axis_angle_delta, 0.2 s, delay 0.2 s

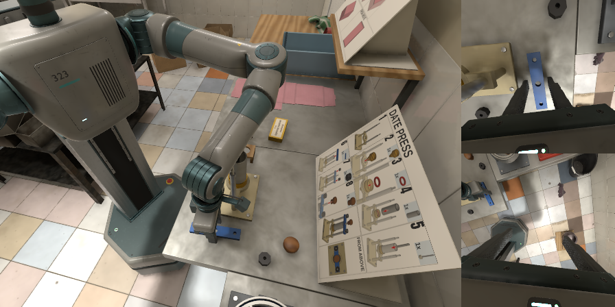R 468 -393 1242, 0 0 -100, 0 -100 0, 128. L 557 -31 835, 0 1 -100, 46 -89 0, 48. Base. Camera 774 -206 1473, -42 51 -75, 80 61 -3

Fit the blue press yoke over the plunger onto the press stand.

right position: 0.0 0.0 0.0; rotation: -0.60 -0.80 0.05 0.1
left position: 0.0 0.0 -0.1; rotation: -0.99 -0.10 0.03 0.4; gripper: 2.0
base: 0.0 0.0 0.0
